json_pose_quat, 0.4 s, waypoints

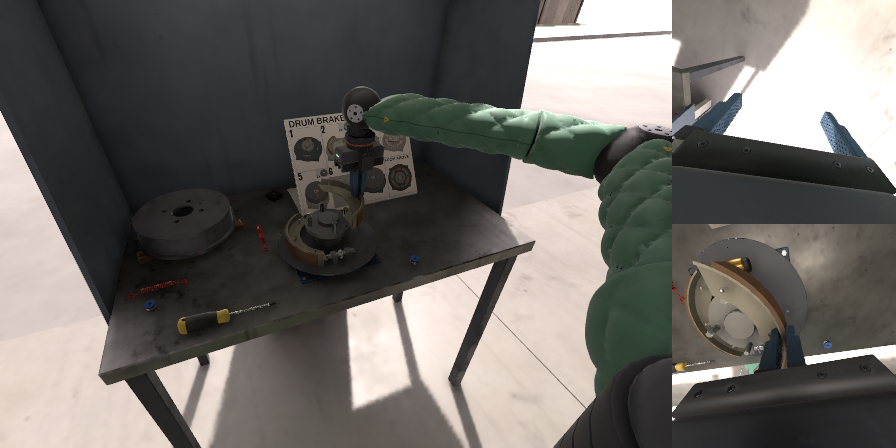R 740 -437 985, 0 0 -100, -7 -100 0, 8. L 540 536 1098, 0 0 -100, 0 100 0, 110. Base. Head -29 36. Camera 136 -42 1404, 71 -39 -59, -48 -88 0
{"right": {"position": [0.740, -0.437, 0.985], "rotation": [0.000, -0.999, 0.036, 0.001], "gripper": 0.008}, "left": {"position": [0.540, 0.536, 1.098], "rotation": [0.001, 0.000, -1.000, 0.000], "gripper": 0.110}, "base": [0.000, 0.000, 0.000], "head": [-0.501, 0.624]}

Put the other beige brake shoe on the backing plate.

{"right": {"position": [0.739, -0.464, 0.927], "rotation": [0.001, -0.998, 0.057, 0.003], "gripper": 0.000}, "left": {"position": [0.541, 0.536, 1.098]}, "head": [-0.499, 0.625]}
